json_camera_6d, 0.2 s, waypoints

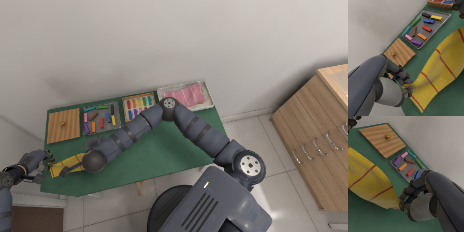R -327 162 794, -3 47 88, -48 -78 40, 0, tips 17 44 122, 21 58 125, 4 57 124, -12 54 121, -28 55 109. L -521 205 763, -3 48 88, 1 88 -48, 4, tips 16 -42 122, 21 -56 125, 4 -65 124, -13 -57 122, -28 -60 109. Base. Camera 924, 3 -47 -88
{"right": {"position": [-0.327, 0.162, 0.794], "rotation": [-0.877, 0.407, -0.254, -0.479, -0.780, 0.403], "gripper": 0.000, "thumb": [0.017, 0.044, 0.122], "index": [0.021, 0.058, 0.125], "middle": [0.004, 0.057, 0.124], "ring": [-0.012, 0.054, 0.121], "little": [-0.028, 0.055, 0.109]}, "left": {"position": [-0.521, 0.205, 0.763], "rotation": [0.999, 0.007, 0.032, 0.009, 0.879, -0.476], "gripper": 0.004, "thumb": [0.016, -0.042, 0.122], "index": [0.021, -0.056, 0.125], "middle": [0.004, -0.065, 0.124], "ring": [-0.013, -0.057, 0.122], "little": [-0.028, -0.060, 0.109]}, "base": [0.000, 0.000, 0.000]}

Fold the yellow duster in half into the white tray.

{"right": {"position": [-0.327, 0.158, 0.786], "rotation": [-0.877, 0.407, -0.253, -0.479, -0.780, 0.403], "gripper": 0.000, "thumb": [0.016, 0.051, 0.119], "index": [0.021, 0.053, 0.123], "middle": [0.004, 0.055, 0.123], "ring": [-0.012, 0.054, 0.121], "little": [-0.028, 0.055, 0.109]}, "left": {"position": [-0.521, 0.200, 0.756], "rotation": [0.999, 0.007, 0.032, 0.009, 0.880, -0.475], "gripper": 0.000, "thumb": [0.016, -0.049, 0.119], "index": [0.020, -0.050, 0.123], "middle": [0.004, -0.065, 0.124], "ring": [-0.013, -0.058, 0.122], "little": [-0.028, -0.060, 0.109]}, "base": [0.000, 0.000, 0.000]}
